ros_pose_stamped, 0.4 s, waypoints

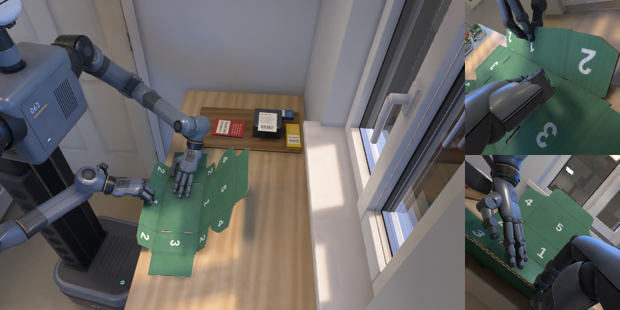R 354 -6 868, 45 11 -89, 86 21 46, 0, tips 17 36 124, 24 50 125, 6 50 124, -13 49 120. L 443 156 816, 1 6 -100, 8 100 6, 42, tips 60 -91 68, 33 -144 95, 6 -155 99, -22 -147 94. Base. Camera 818 -641 1896, -16 65 -74, 97 24 0
right_pose: {position: {x: 0.3540, y: -0.0056, z: 0.8677}, orientation: {x: 0.599, y: 0.764, z: 0.187, w: 0.147}}
right_gripper: {position: 0.0000}
right_thumb: {thumb_x: 0.0165, thumb_y: 0.0359, thumb_z: 0.1237}
right_index: {index_x: 0.0237, index_y: 0.0500, index_z: 0.1247}
right_middle: {middle_x: 0.0056, middle_y: 0.0502, middle_z: 0.1235}
right_ring: {ring_x: -0.0127, ring_y: 0.0486, ring_z: 0.1203}
left_pose: {position: {x: 0.4425, y: 0.1564, z: 0.8158}, orientation: {x: 0.040, y: 0.999, z: 0.029, w: 0.002}}
left_gripper: {position: 0.0422}
left_thumb: {thumb_x: 0.0596, thumb_y: -0.0909, thumb_z: 0.0677}
left_index: {index_x: 0.0335, index_y: -0.1440, index_z: 0.0953}
left_middle: {middle_x: 0.0056, middle_y: -0.1551, middle_z: 0.0987}
left_ring: {ring_x: -0.0222, ring_y: -0.1473, ring_z: 0.0936}
base: {forward: 0.0000, left: 0.0000, turn_left: 0.000}

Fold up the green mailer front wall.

right_pose: {position: {x: 0.3706, y: -0.0040, z: 0.8709}, orientation: {x: 0.605, y: 0.790, z: 0.077, w: 0.062}}
right_thumb: {thumb_x: 0.0212, thumb_y: 0.0658, thumb_z: 0.1107}
right_index: {index_x: 0.0228, index_y: 0.0347, index_z: 0.1175}
right_middle: {middle_x: 0.0056, middle_y: 0.0473, middle_z: 0.1224}
right_ring: {ring_x: -0.0128, ring_y: 0.0461, ring_z: 0.1192}
left_pose: {position: {x: 0.4411, y: 0.1591, z: 0.8113}, orientation: {x: 0.044, y: 0.998, z: 0.044, w: -0.002}}
left_gripper: {position: 0.0273}
left_thumb: {thumb_x: 0.0604, thumb_y: -0.0908, thumb_z: 0.0677}
left_index: {index_x: 0.0333, index_y: -0.1455, index_z: 0.0922}
left_middle: {middle_x: 0.0056, middle_y: -0.1460, middle_z: 0.1089}
left_ring: {ring_x: -0.0221, ring_y: -0.1475, ring_z: 0.0937}
